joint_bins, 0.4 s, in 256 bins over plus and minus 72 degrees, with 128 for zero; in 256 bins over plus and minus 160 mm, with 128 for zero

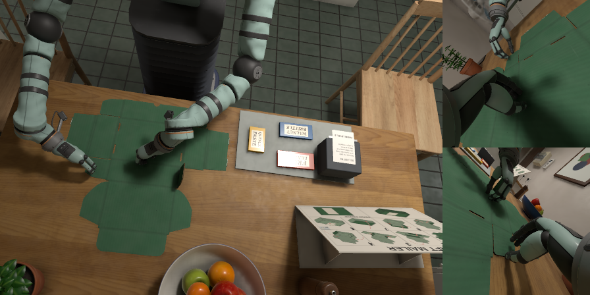R joints 45 31 -23 53 112 -64 -56, 611 -190 20, 17 30 -94, 45 83 34, 20, tips 10 21 105, 18 54 106, 3 53 105. L joints 50 13 -36 67 67 -67 -3, 555 -18 15, 1 -3 -100, -52 85 -3, 16, tips 12 -25 104, 18 -54 105, 3 -54 105. Torso joints 234. Base. Camera 849 133 977, -35 8 -93, -11 99 12

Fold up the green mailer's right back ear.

128 131 127 135 126 128 135 20 130 130 127 128 128 128 128 128 128 128 128 128 128 128 128 128 66 128 128 128 128 128 128 128 128 128 128 128 128 128
